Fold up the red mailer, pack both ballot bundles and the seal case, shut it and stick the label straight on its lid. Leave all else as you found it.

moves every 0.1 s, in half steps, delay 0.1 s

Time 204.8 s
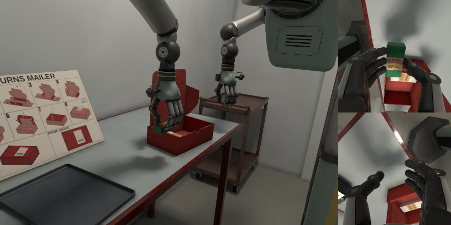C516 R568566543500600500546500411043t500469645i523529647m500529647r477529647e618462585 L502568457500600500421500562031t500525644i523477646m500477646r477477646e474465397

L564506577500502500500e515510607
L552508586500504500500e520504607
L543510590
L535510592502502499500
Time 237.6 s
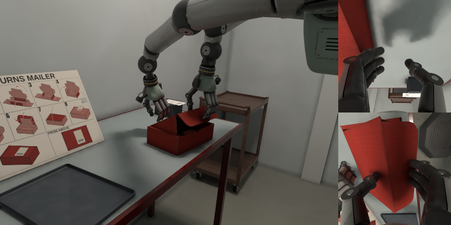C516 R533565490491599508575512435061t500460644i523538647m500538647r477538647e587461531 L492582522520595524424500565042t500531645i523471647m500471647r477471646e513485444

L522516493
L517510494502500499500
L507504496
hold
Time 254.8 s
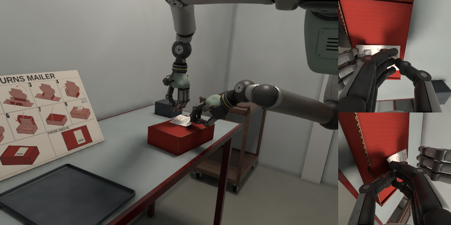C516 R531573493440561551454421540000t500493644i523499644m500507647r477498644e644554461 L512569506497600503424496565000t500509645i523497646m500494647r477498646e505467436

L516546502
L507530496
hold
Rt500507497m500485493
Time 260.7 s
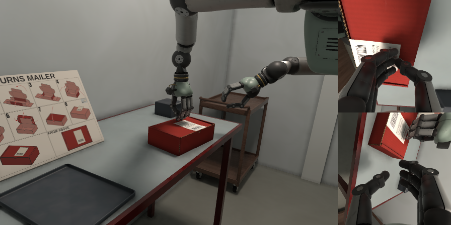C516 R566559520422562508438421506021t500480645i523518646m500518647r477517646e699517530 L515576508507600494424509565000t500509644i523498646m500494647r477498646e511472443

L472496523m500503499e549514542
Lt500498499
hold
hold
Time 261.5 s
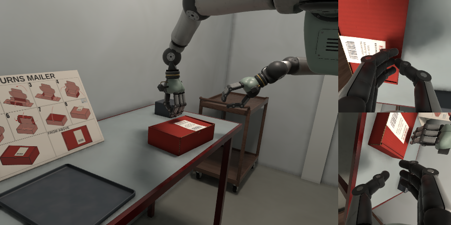C516 R566559520422562508438421506021t500480645i523518646m500518647r477517646e699517530 L510575512510599491425514564000t500508644i523498646m500494647r477498646e520473452

Lt500553503i500442504m500451503r500442504
Lt500576491i500423492m500423493r500420491
Lt500572481i500427479m500423481r500426478
Lt500551476m500454482r500455479
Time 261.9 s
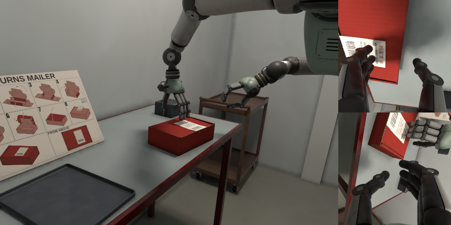C516 R566559520422562508438421506021t500480645i523518646m500518647r477517646e699517530 L510575512510599491425513564109t500562647i523434648m500436650r477432648e520473452

Lt500528483m500479488r500479486
Lt500514489i500490492m500488490r500491492
Lt500508494m500492493r500495496
hold
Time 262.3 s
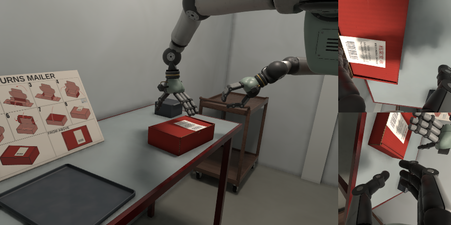C516 R566559520422562508438421506021t500480645i523518646m500518647r477517646e699517530 L510575512510599491424513564126t500598629i523400630m500401632r477400630e520473452

Lt500504497
L501508497
L501524497
L501538497
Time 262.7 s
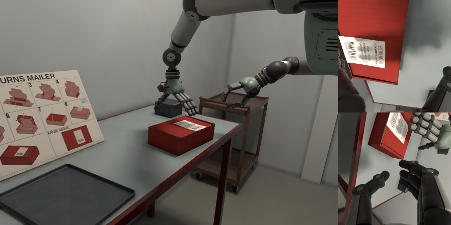C516 R566559520422562508438421506021t500480645i523518646m500518647r477517646e699517530 L510576512510599491425513564126t500603625i523398629m500399629r477398628e521474453

L501546497
L502544499
L502532499
L499518498
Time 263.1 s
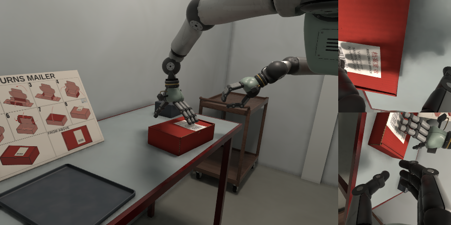C516 R566559520422562508438421506021t500480645i523518646m500518647r477517646e699517530 L510585512510599491425514564126t500603625i523398629m500399629r477398628e524480454

hold
hold
hold
hold
L502504496
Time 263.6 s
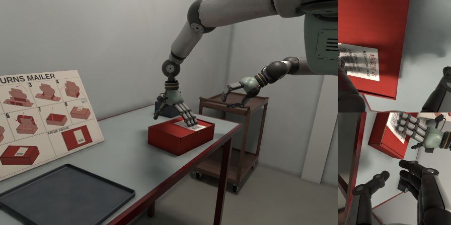C516 R566559520422562508438421506021t500480645i523518646m500518647r477517646e699517530 L510587512510599491425514564126t500603625i523398629m500399629r477398628e525482455

hold
L502504496
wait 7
L499504496
L499506496
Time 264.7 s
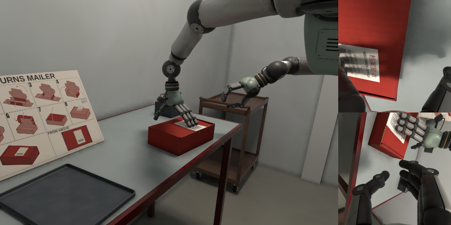C516 R566559520422562508438421506021t500480645i523518646m500518647r477517646e699517530 L510588512510599491425513564126t500603625i523398629m500399629r477398628e525482455

hold
hold
L498502501m500498499
L497502502
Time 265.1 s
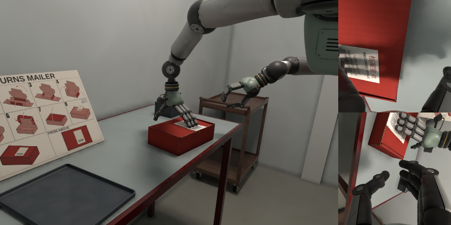C516 R566559520422562508438421506021t500480645i523518646m500518647r477517646e699517530 L510588512510599491424514564126t500603625i523398629m500399629r477398628e525483455

L496502505m500499499
L493504504m500501500
L495504503
L495502503
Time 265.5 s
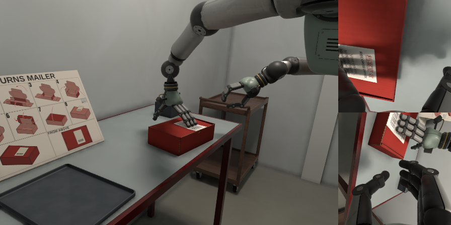C516 R566559520422562508438421506021t500480645i523518646m500518647r477517646e699517530 L509588513510599491425514564126t500603625i523398628m500397628r477397628e528484456

hold
hold
Lm500499499
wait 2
L504492495505500504500m500499499
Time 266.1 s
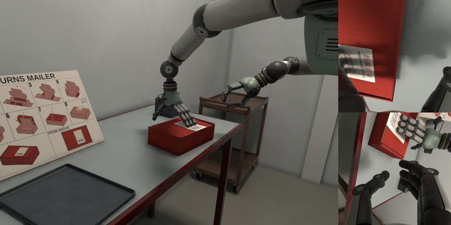C516 R566559520422562508438421506021t500480645i523518646m500518647r477517646e699517530 L509588514511599491425514564126t500603625i523398628m500398629r477397628e529485457

L511482491506500506500
L520482482
L531490475
L535504473499500498500
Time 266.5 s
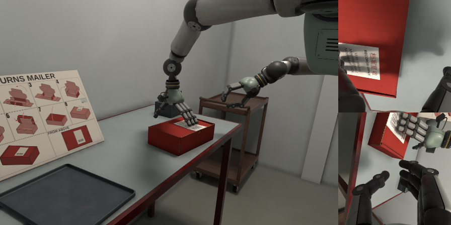C516 R566559520422562508438421506021t500480645i523518646m500518647r477517646e699517530 L511586512508599493424511564126t500603625i523398629m500398629r477397628e521480452

L530516473497500495500
L517524482
L507524493
L502516496
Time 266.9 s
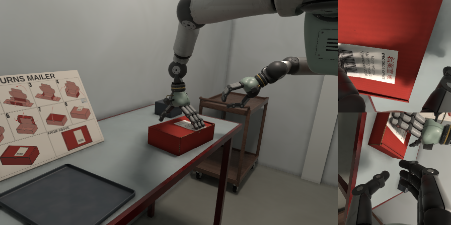C516 R566559520422562508438421506021t500480645i523518646m500518647r477517646e699517530 L517588507510599492425513564126t500603625i523398629m500398629r477397628e517480448

L502514496
Lr500501501
hold
L502510499
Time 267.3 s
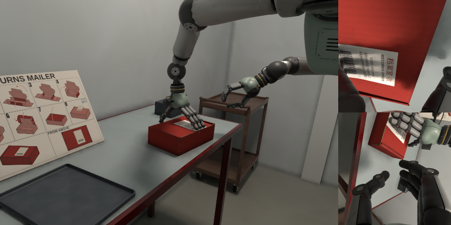C516 R566559520422562508438421506021t500480645i523518646m500518647r477517646e699517530 L517589507512599490425516564126t500603625i523397628m500398628r477397628e518481450

L495508503504500507500r500502501
L488506508
L484506513507500507500i500501501
L481504515507500507500m500501501r500501501
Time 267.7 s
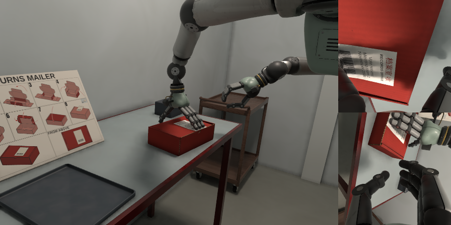C516 R566559520422562508438421506021t500480645i523518646m500518647r477517646e699517530 L516589508512599490425515564126t500603625i523397628m500397628r477398628e519482450

L480504513507500507500
L482504512505500508500i500502502
L487504509i500503503
Li500504503m500503502r500503502
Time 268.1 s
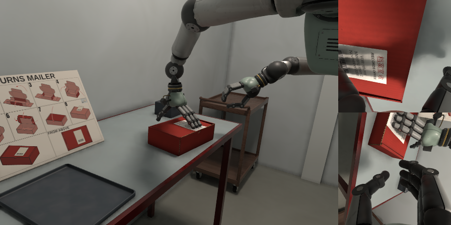C516 R566559520422562508438421506021t500480645i523518646m500518647r477517646e699517530 L513588510509599493424512564126t500603625i523396627m500396627r477396627e520482451

hold
Li500505504
L492506503m500502502r500503502
L483506511506500506500
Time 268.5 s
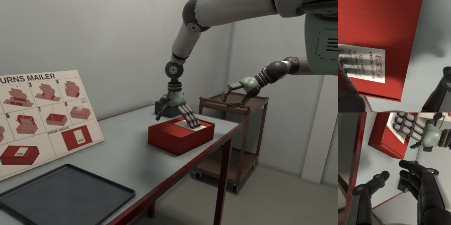C516 R566559520422562508438421506021t500480645i523518646m500518647r477517646e699517530 L513588511509599493425512565126t500603625i523397628m500398628r477398629e521482452

L476506518507500507500
L473502520507500510500m500503502r500502501
L471500521509500513500
L473498520511500514500i500504503m500503502
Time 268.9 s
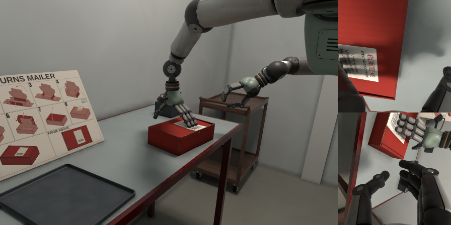C516 R566559520422562508438421506021t500480645i523518646m500518647r477517646e699517530 L509587514507600494424509565126t500603625i523397628m500397628r477398629e523482453

L471496521514500515500m500503502r500501501
L471496521514500517500r500501501
L473496520514498517500
L473494520514500517500
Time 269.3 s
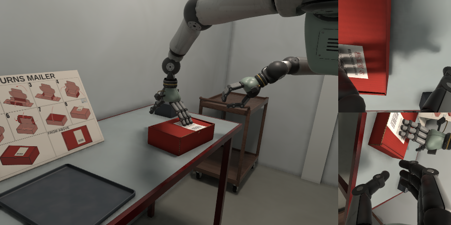C516 R566559520422562508438421506021t500480645i523518646m500518647r477517646e699517530 L504585518500600500424500565126t500603625i523398628m500398629r477397628e521480452

L473496520514500517500
L474496519515500516500
L476498518514500515500
L482502512m500502501
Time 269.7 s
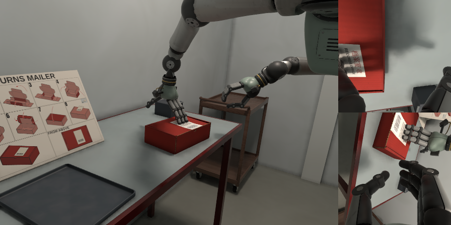C516 R566559520422562508438421506021t500480645i523518646m500518647r477517646e699517530 L499582522492599507424489564126t500603625i523398629m500398629r477397628e519478451

L492506505505500508500
Lm500501501
hold
L496508501r500502502
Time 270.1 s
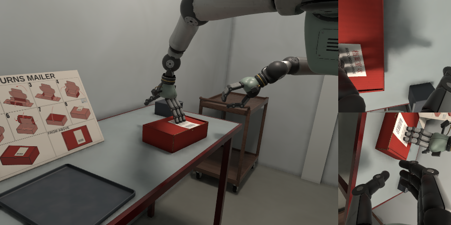C516 R566559520422562508438421506021t500480645i523518646m500518647r477517646e699517530 L498581523489599509424485564126t500603625i523398629m500398629r477397628e519477451

L497498499507500507500m500501501
L496486498509498511500
L491484501509498511500
L487490506508500509500r500501500
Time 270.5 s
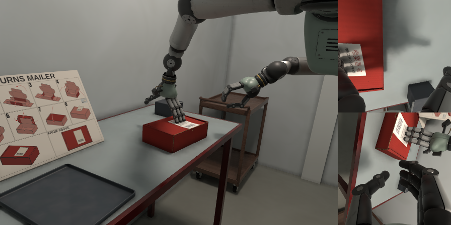C516 R566559520422562508438421506021t500480645i523518646m500518647r477517646e699517530 L497580523486598512425482563126t500603625i523399630m500398629r477398629e516476449

L493506504i500498499m500499500r500499499
L498516501502500503500i500497498m500499499
L499516498
L501512497i500499499m500500499
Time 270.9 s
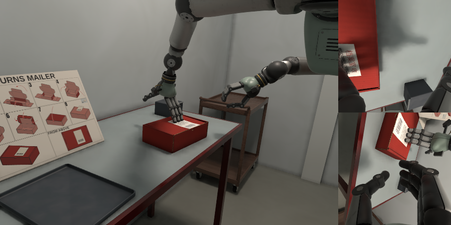C516 R566559520422562508438421506021t500480645i523518646m500518647r477517646e699517530 L495579525482597515425477562126t500603625i523398629m500397628r477398628e515475448

L499500498505500504500m500502501
L495488503506500506500
L488486508508500509500
L487492509509500511500
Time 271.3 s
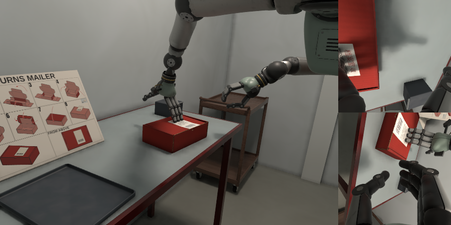C516 R566559520422562508438421506021t500480645i523518646m500518647r477517646e699517530 L495578525482597516425476562126t500603625i523397628m500399630r477397628e515474447

L490504507i500501500m500498498
L497516502
L500516500m500498498
Li500499499m500497498
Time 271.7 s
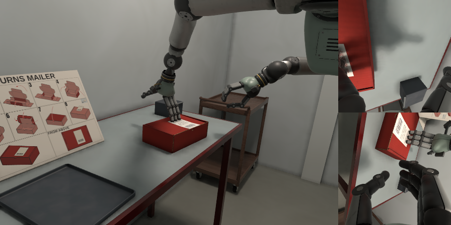C516 R566559520422562508438421506021t500480645i523518646m500518647r477517646e699517530 L493577527478596519426471561126t500603625i523398629m500399630r477397628e515474447

L499514498
Lm500497498
L501512497503500505500
hold
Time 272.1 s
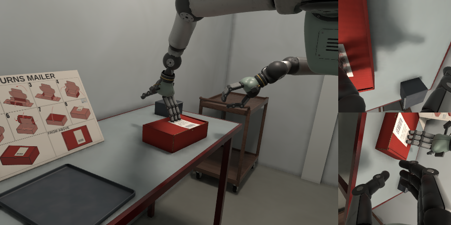C516 R566559520422562508438421506021t500480645i523518646m500518647r477517646e699517530 L492577527479596518426472561126t500603625i523398628m500397628r477397628e515475448

L501510497
L501500497m500501500r500502501
L499492498
L494492502
